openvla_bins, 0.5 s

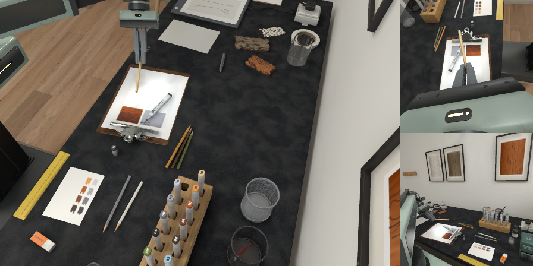R -185 -228 966, -2 96 27, -100 -1 -4, 6. Camera 1534, 3 -58 -81

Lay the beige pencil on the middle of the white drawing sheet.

127 153 163 132 128 128 0
